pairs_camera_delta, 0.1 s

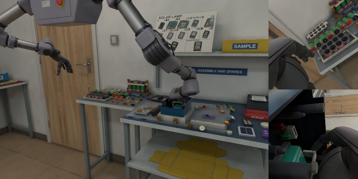R 266 79 1225, 37 49 79, -84 -20 51, 45, tips 16 5 124, 24 84 125, 5 45 63, -12 43 56, -28 41 51. L -490 -119 1428, 3 97 23, -47 22 -86, 96, tips 15 12 123, 26 -105 124, 5 -106 125, -16 -106 122, -40 -102 103. Base. Camera 451, -3 -97 -23

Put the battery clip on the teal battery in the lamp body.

R: position x=+0 y=+6 z=+1 grip=-15 thumb thumb_x=+2 thumb_y=+13 thumb_z=+0 index index_x=-1 index_y=-12 index_z=-1 middle middle_x=+0 middle_y=+0 middle_z=+0 ring ring_x=+0 ring_y=-1 ring_z=+1 little little_x=+0 little_y=+0 little_z=+0 | L: position x=+0 y=+0 z=+0 thumb thumb_x=+0 thumb_y=+0 thumb_z=+0 | base forward=+0 left=+0 turn_left=+0.0
